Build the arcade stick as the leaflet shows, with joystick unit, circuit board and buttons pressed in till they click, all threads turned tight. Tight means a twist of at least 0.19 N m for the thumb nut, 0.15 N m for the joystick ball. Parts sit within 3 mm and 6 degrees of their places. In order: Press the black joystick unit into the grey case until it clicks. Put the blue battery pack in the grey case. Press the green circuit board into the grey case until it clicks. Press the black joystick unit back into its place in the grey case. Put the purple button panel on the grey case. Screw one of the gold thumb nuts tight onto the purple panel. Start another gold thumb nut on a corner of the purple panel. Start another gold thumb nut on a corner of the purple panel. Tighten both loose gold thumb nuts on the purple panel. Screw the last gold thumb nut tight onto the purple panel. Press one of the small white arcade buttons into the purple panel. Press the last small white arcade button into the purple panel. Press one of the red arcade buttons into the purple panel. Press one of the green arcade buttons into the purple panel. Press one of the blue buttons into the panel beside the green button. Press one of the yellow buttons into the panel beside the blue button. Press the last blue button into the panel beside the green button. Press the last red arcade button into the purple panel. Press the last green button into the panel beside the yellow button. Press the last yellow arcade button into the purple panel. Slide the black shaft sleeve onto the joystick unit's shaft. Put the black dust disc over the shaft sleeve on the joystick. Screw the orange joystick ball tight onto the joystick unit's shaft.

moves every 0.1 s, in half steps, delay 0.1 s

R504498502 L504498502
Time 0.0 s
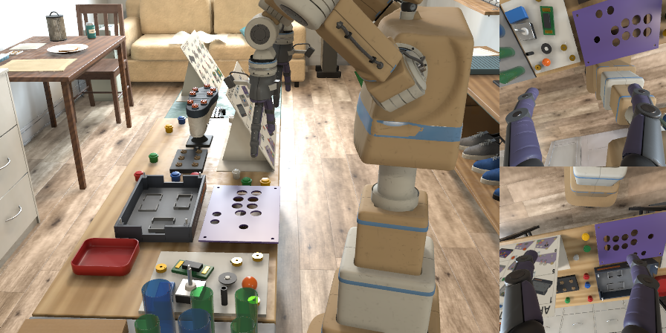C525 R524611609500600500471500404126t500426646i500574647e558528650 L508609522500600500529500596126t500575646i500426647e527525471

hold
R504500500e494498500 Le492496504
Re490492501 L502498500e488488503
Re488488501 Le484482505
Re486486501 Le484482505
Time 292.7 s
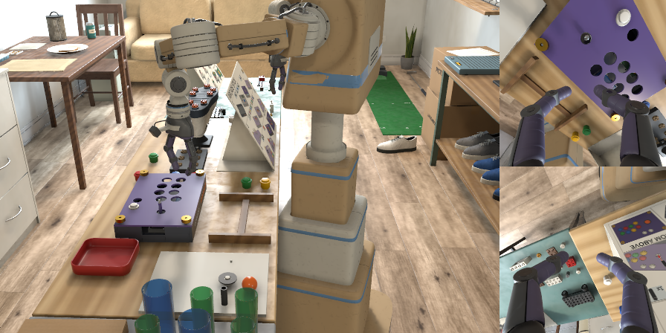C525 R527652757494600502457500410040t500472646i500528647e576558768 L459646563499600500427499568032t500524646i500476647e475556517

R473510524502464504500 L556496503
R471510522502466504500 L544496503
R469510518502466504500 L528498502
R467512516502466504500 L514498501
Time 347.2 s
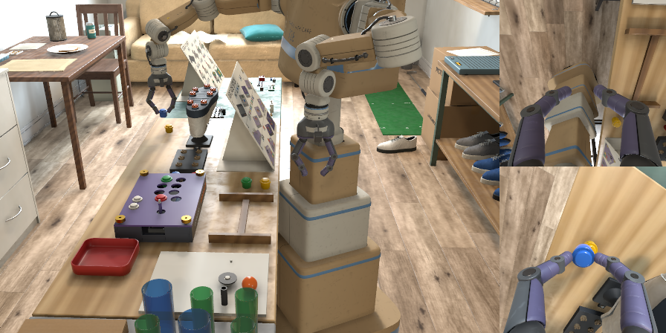C525 R415663731500600499594500533029t500478646i500523646e463567742 L541645554500600500400500500032t500524646i500476647e578557522

R478472401502506500500
R488474397500506500500
R500478398500506502500
R512480399500508502500
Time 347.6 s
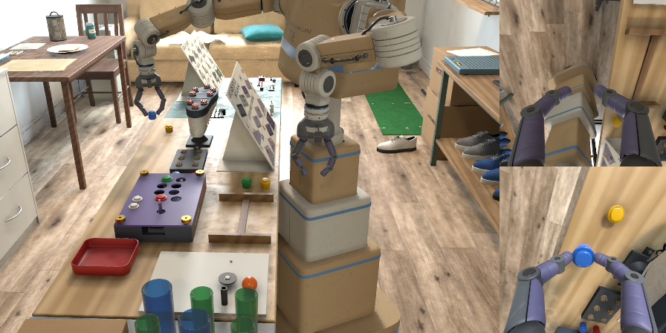C525 R409658710501600500596499528029t500478646i500523646e461569718 L541645554500600500400500500032t500524646i500476647e578557522

R524484399500508500500
R536488400500506500500
R548492405500506502500
R557494409500508500500e505484474
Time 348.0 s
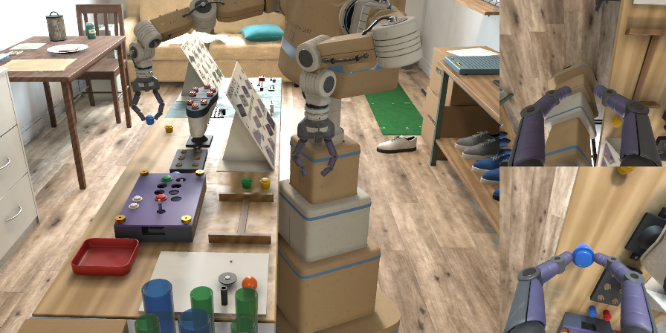C525 R412655688500600500597500523029t500478646i500523646e464569703 L541645554500600500400500500032t500524646i500476647e578557522

R561494417500508500500
R567496422498506500500
R566498428498506500500
R564502438
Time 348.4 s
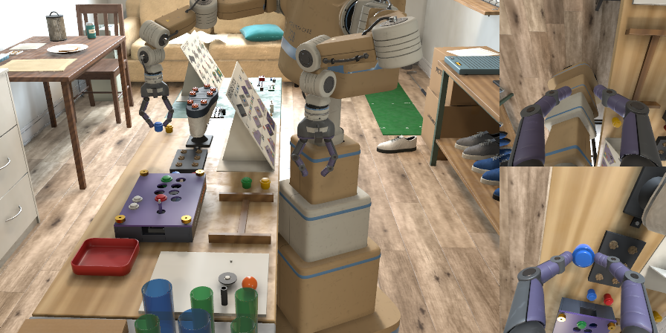C525 R423654669499600500598501518029t500478646i500523646e465566700 L541646553500600500400500500032t500524646i500476647e578557522

R557502447500504498500
R549502457500504498500e512498473
R536500472498504498500e507494482
R519498491
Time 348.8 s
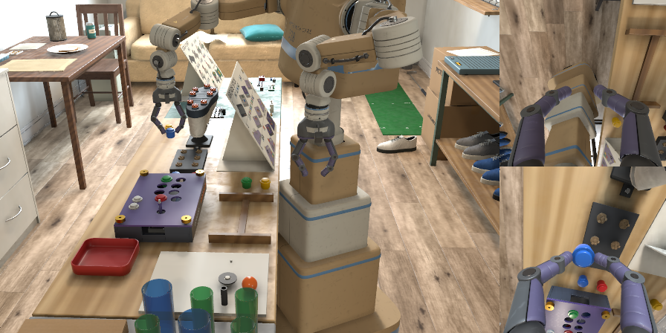C525 R436655656500600500599500515029t500478646i500523646e466565696 L541646553500600500400500500032t500524646i500476647e578557522

hold
hold
hold
hold
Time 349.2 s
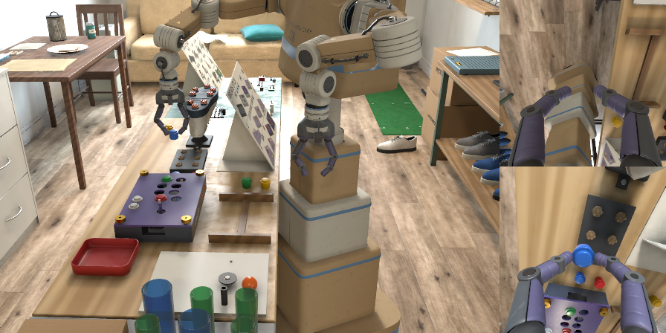C525 R437655655500600500599500514029t500478646i500523646e466565696 L541646554500600500400500500032t500524646i500476647e578557522

hold
R504498506
hold
hold
hold
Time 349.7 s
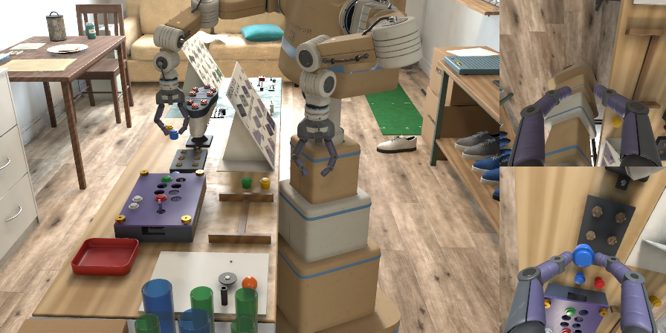C525 R437655656500600500599500514029t500478646i500523646e466565696 L541646553500600500400500500032t500524646i500476647e578557522

B501503501
B507512506
B514524513
B521537520
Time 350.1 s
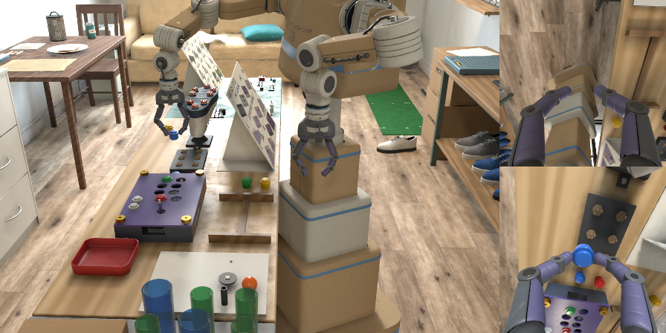C525 R437655654500600499599500515029t500478646i500523646e466565693 L542645552500600499400500500032t500524646i500476647e579557520

R502498492502500502500 B525546525
R504496496 B529552528
B529553528
R502496506500500500500 B528551527
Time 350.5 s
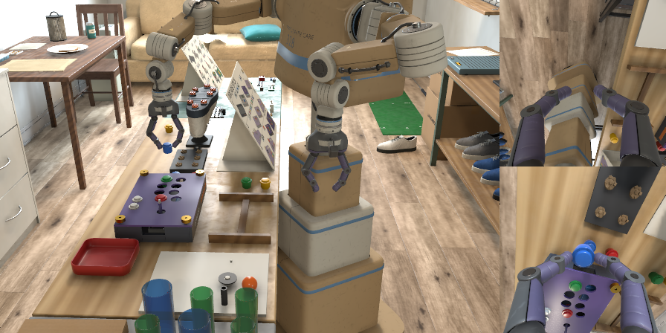C525 R435655623500600500598500521029t500478646i500523646e461565666 L547646529500600500400500493032t500524646i500476647e586557501

B525547525
B520536519
R503496510 B514524513
B507512506
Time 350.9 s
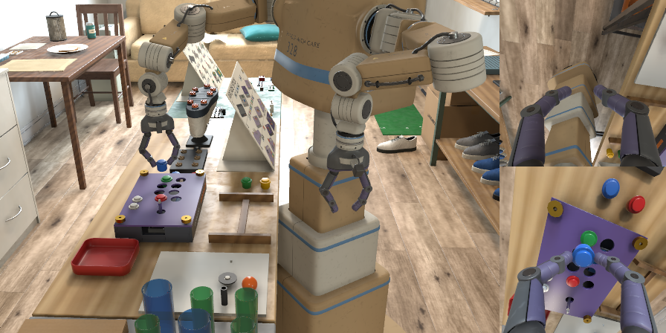C525 R436655593500600500596500528029t500478646i500523646e459565638 L554646507500600500401500486032t500524646i500476647e595557481

hold
hold
hold
hold
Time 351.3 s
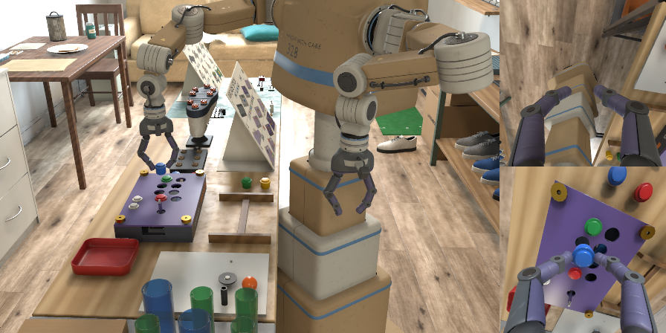C525 R436655589500600500596500529029t500478646i500523646e458565634 L555645504500600500401500485032t500524646i500476647e596556478

hold
hold
hold
R502506506
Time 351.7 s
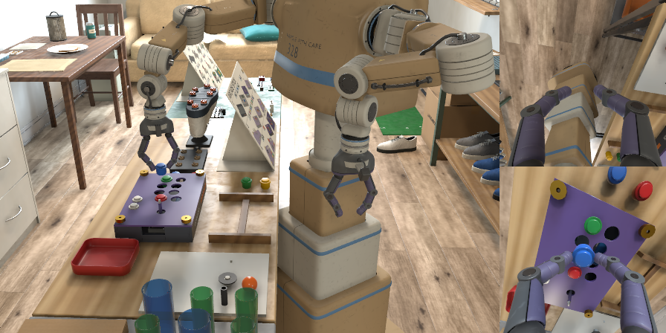C525 R436655589500600500596500529029t500478646i500523646e459565633 L555646504500600500401500485032t500524646i500476647e596557478

R502516506
R502520506
R500516506498500500500
R500510504
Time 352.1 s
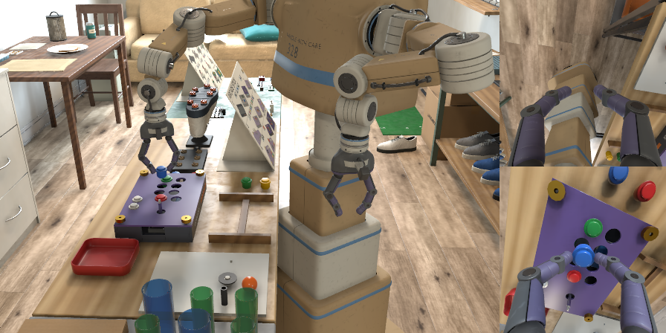C525 R436659589500600500596500529029t500478646i500523646e459568633 L555646504500600500401500485032t500524646i500476647e596557478

hold
hold
hold
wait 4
R502510500502500502500
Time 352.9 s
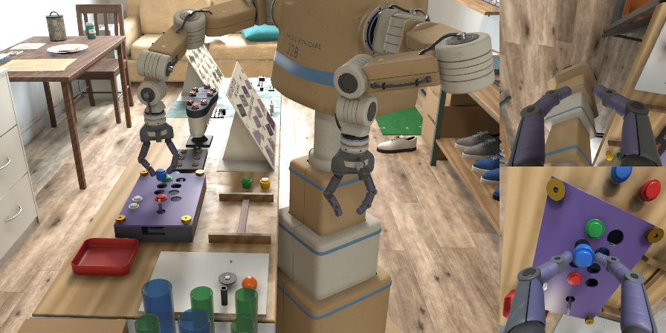C525 R436660589500600499596500529029t500478646i500523646e459568633 L555646504500600500401500485032t500524646i500476647e596557478

R502522500
R502524500502500502500
R502518502
R502512504
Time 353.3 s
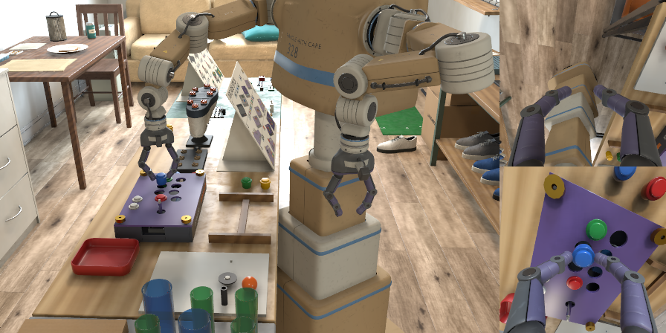C525 R435664589499600501596500529029t500478646i500523646e462571630 L555646504500600500401500485032t500524646i500476647e596557478

R504510504
R504510506
R504508504
R502504504
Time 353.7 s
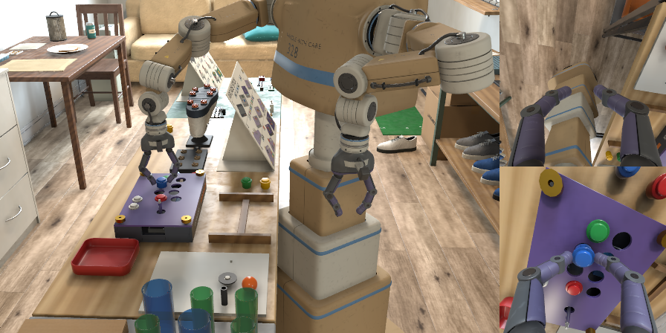C525 R435667588499600501596501529029t500478646i500523646e463573629 L555645504500600500401500485032t500524646i500476647e596557478

hold
hold
hold
Rt500506498i500491498
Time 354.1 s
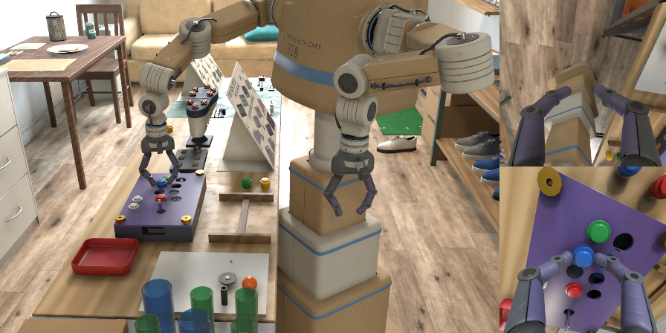C525 R435668588499600501596501529029t500478646i500523646e463574629 L555646504500600500401500485032t500524646i500476647e596557478

Rt500502500i500497500
Rt500499500i500501500
Rt500497500i500503500
hold
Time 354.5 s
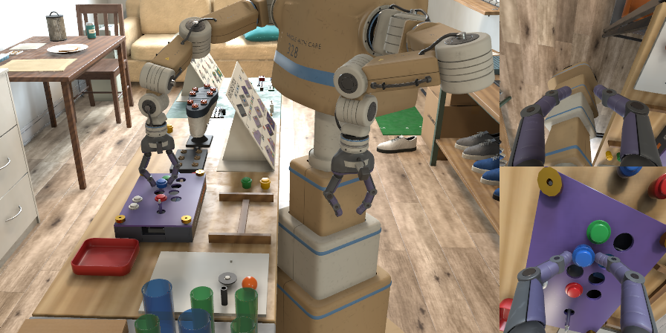C525 R435668588499600501596501529032t500476646i500525647e463574629 L555646504500600500401500485032t500524646i500476647e596557478

Rt500498500
R504492504t500498500
R504478504t500498500
R498466506500500504500
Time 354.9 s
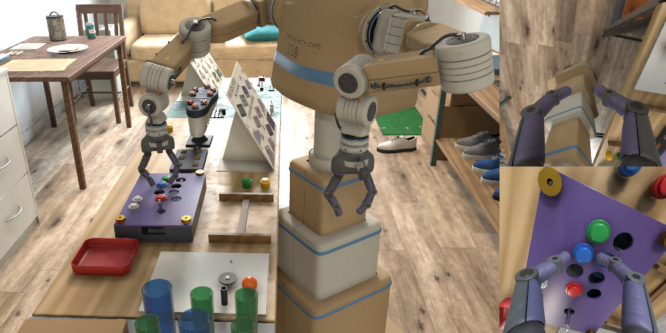C525 R435667588499600501596501529036t500474646i500527647e463573629 L555646504500600500401500485032t500524646i500476647e596557478

R482474501495500514500
R470490496489500521500
R478506499491500518500
R492516502
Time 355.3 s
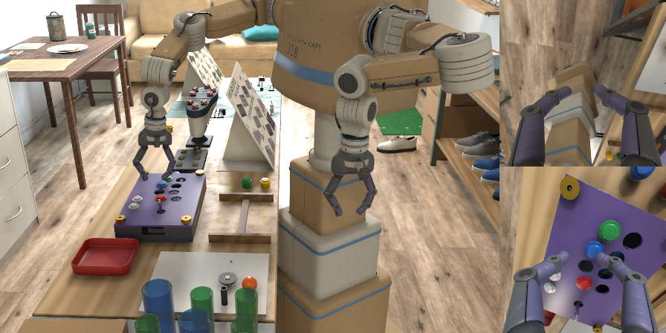C525 R431663587488599496595512529038t500473646i500527647e459570634 L555645504500600500401500485032t500524646i500476647e596557478

R500522502
R504522502
R502520502
R500512502i500503503 L498498502
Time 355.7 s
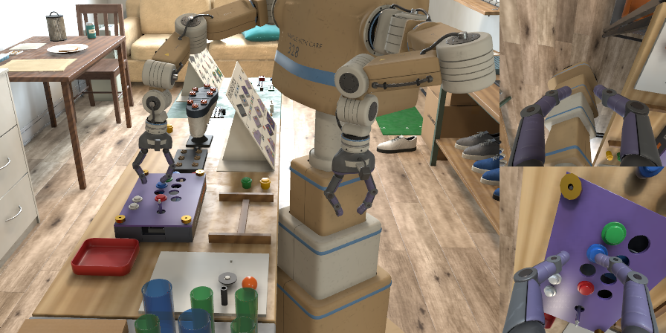C525 R431666587487599496595513529035t500473646i500524643e459572634 L555645504500600500401500485032t500524646i500476647e596557478

R498492502i500504504
R498472502500500498500i500505505
R506458506505500484500
R512452507507500476500i500500501
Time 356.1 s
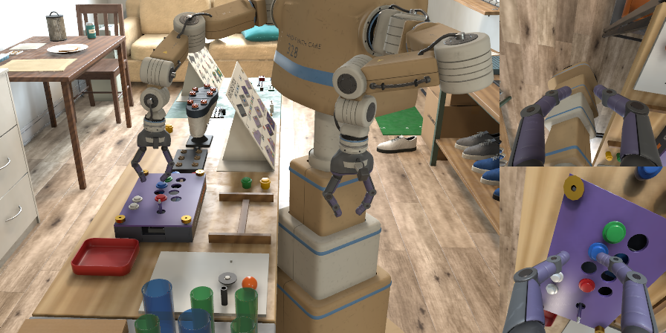C525 R430663587490599497595511529039t500473646i500529648e459571634 L554646504500600500401500485032t500524646i500476647e596557478

R514466503505500482500i500498499
R508484502
R504496506500500498500
Ri500500499
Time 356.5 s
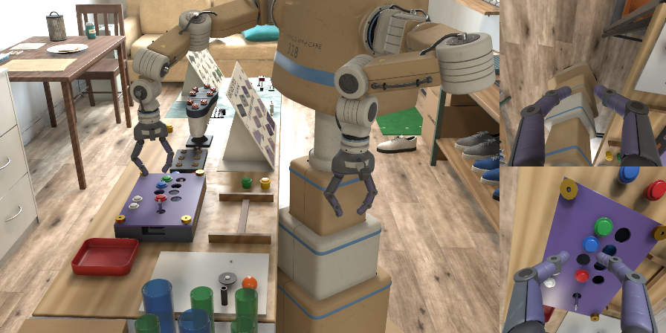C525 R432658587500600500596500529038t500473646i500527647e463568628 L555646504500600500401500485032t500524646i500476647e596557478

hold
hold
hold
R506498506
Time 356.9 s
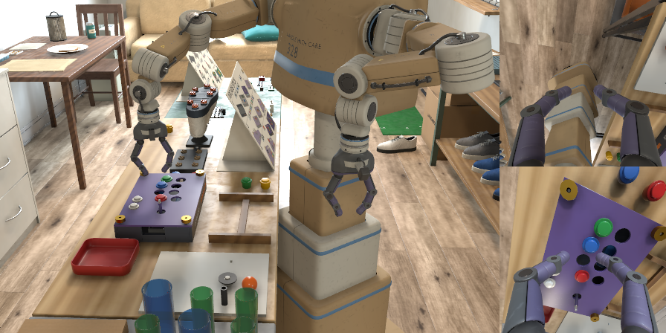C525 R432658587500600500596500529038t500473646i500527646e463568628 L555646504500600500401500485032t500524646i500476647e596557478

hold
hold
hold
B500499498
B496492487
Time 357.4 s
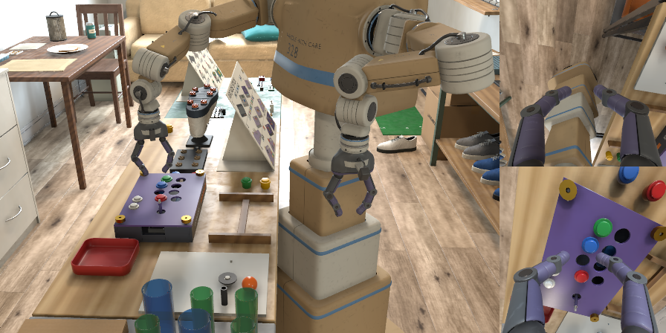C525 R432658588500600500596500529038t500473646i500527646e463568628 L555646504500600500401500485032t500524646i500476647e596557478

B490482470
B484474457
B483471453
B486475460
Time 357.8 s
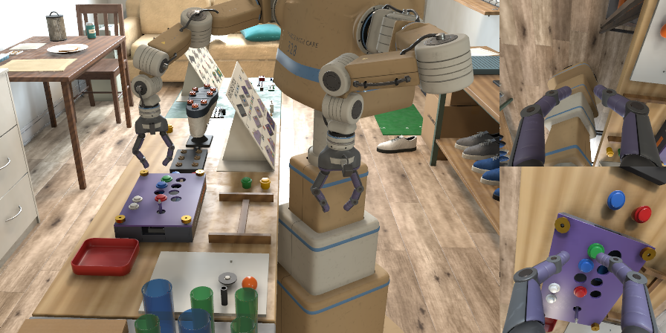C525 R430658604500600500598500522038t500473646i500527646e464568643 L547646512500600500400500492032t500524646i500476647e585556483

R508496500 B493487478
hold
hold
hold
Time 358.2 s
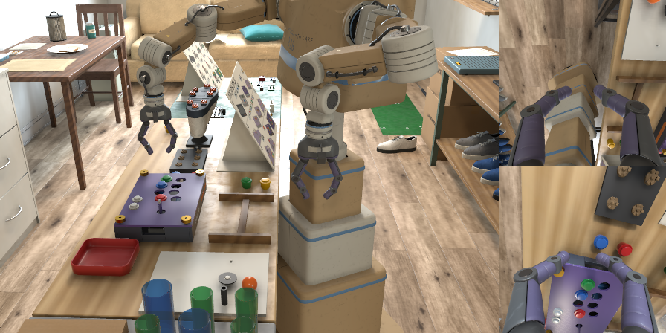C525 R430658622500600500599500515038t500473646i500527646e467568657 L539646521500600500400500500032t500524646i500476647e576557489

hold
hold
hold
hold
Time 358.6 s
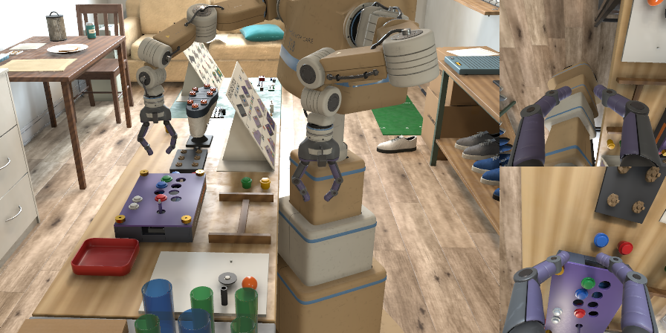C525 R430658622500600500599500515038t500473646i500527646e466568658 L539645521500600500400500500032t500524646i500476647e576557489

R497498520t500496500i500504500
R486498541
R476500563500502500500
R474500575
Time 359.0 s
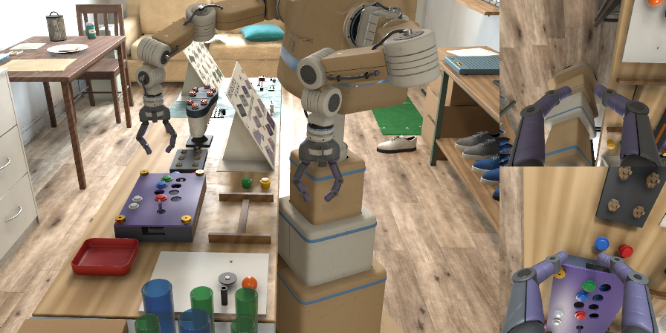C525 R427658627500600500599500515044t500469646i500530647e463568663 L539646521500600500400500500032t500524646i500476647e576557489

R471500586500502500500
R468502598
R470502604500502500500
R472502611500504500500
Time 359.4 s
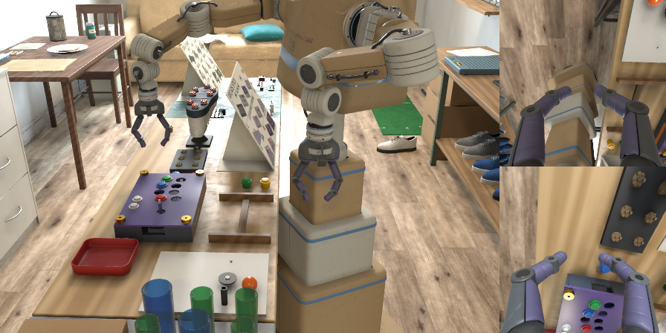C525 R421659642500600500599500513046t500469646i500531647e460567674 L539646521500600500400500500032t500524646i500476647e576557489

R475502613
R480502611500502500500
R484502611500502500500
R490502610500504500500
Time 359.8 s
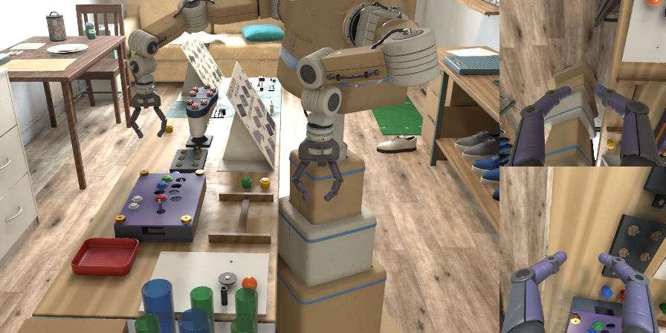C525 R415660665500600500599500511046t500469646i500531647e457567691 L539646521500600500400500500032t500524646i500476647e576557489

R496502610
R502502610500502500500
R506502611500502500500
R510502611500502500500
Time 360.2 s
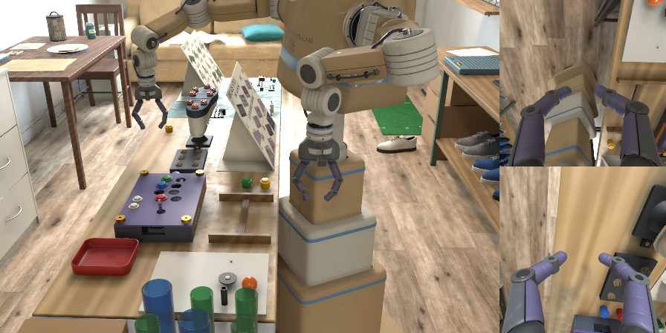C525 R413661688500600500600500509046t500469646i500531647e459566706 L539646521500600500400500500032t500524646i500476647e576557489

R514502611500504500500
R518502607
R522502603
R525504594502502500500
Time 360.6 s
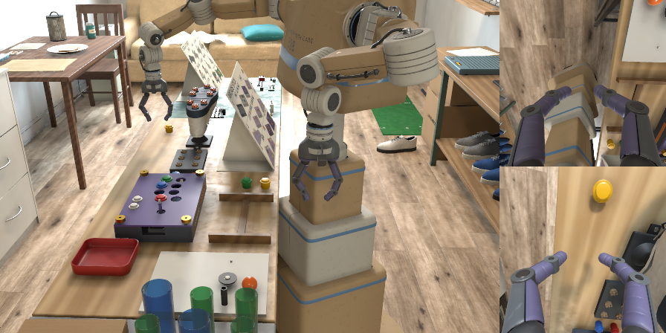C525 R416662711500600499600500507046t500469646i500531647e463566720 L539645521500600500400500500032t500524646i500476647e576557489

R523506579
R520512563500502500500
R516520541
R509524521
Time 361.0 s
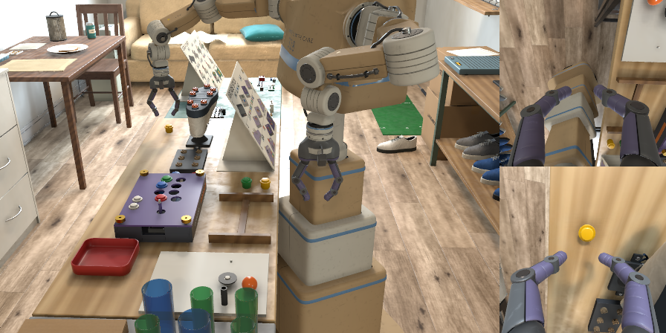C525 R420664727501600499600499506046t500469646i500531647e467567729 L539645521500600500400500500032t500524646i500476647e576557489

R504514506
R502504500
hold
hold
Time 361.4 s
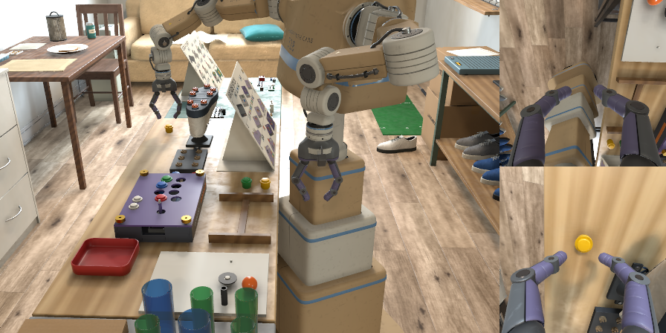C525 R420668730501600499600499506046t500469646i500531647e468569729 L539645521500600500400500500032t500524646i500476647e576557489

R504496500
hold
R504506500
R504524502
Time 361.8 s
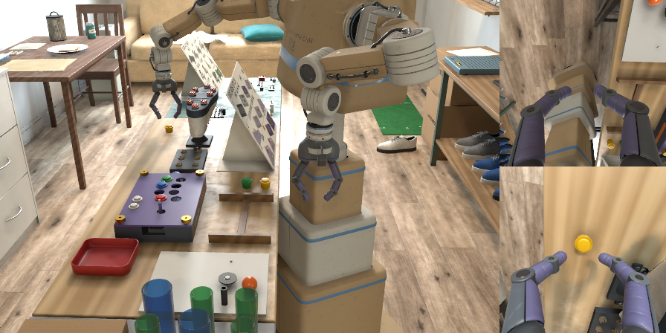C525 R421668730501600500600500506046t500469646i500531647e468569729 L539645521500600500400500500032t500524646i500476647e576557489

R504538504
R506542504502500502500
R506534502
R504522500
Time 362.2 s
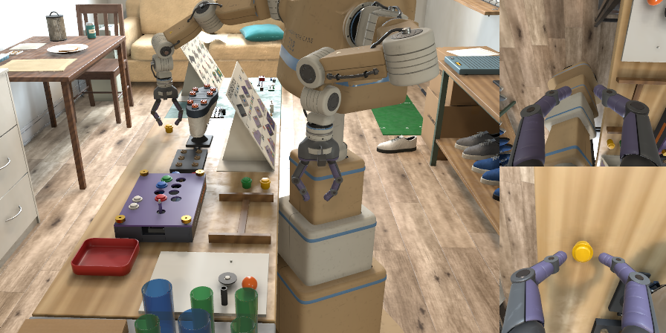C525 R421677731500600500600500506046t500469646i500531647e467575726 L539645521500600500400500500032t500524646i500476647e576557489

R502510500
hold
hold
hold
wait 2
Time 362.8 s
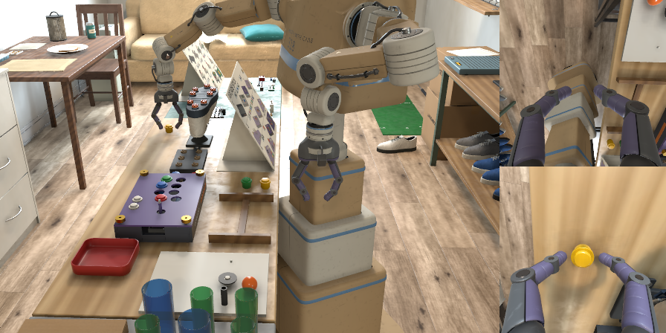C525 R421679731500600500600500506046t500469646i500531647e467577725 L539645521500600500400500500032t500524646i500476647e576557489

R502496498
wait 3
Rt500505500i500495500
hold
Rt500505500i500495500
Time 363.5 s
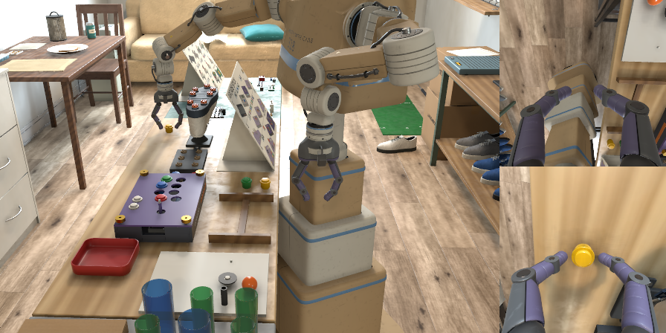C525 R421679731500600500600500506041t500471646i500529647e467577725 L539645521500600500400500500032t500524646i500476647e576557489

Rt500505500i500495500
Rt500505500i500495500
Rt500505500i500495500
Rt500501499i500498499
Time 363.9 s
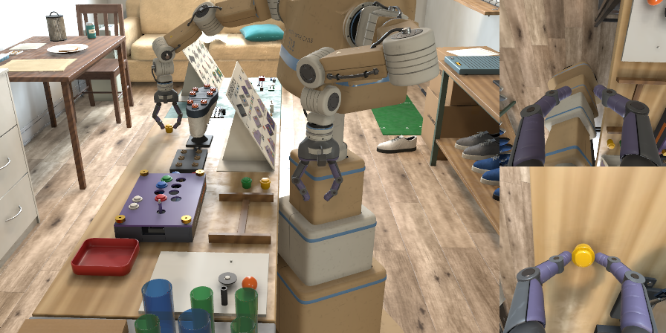C525 R421679731500600500600500506031t500477646i500524647e467577725 L539645521500600500400500500032t500524646i500476647e576557489

Rt500504499i500493498
Rt500507497i500488496
Rt500509497i500487496
R502494500t500509497i500487496
R502492500
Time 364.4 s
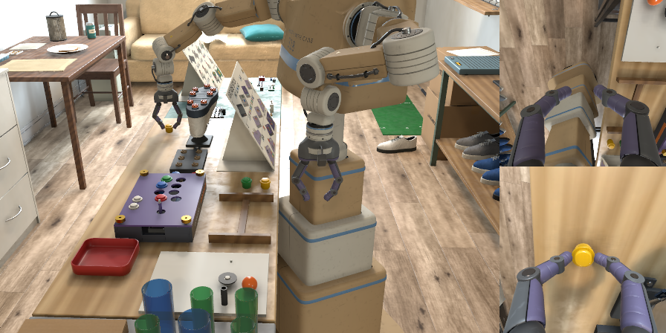C525 R421679731500600500600500506029t500478645i500523646e467577725 L539645521500600500400500500032t500524646i500476647e576557489

R504488500
R504484498t500508498
R501478488
R494476466500502500500
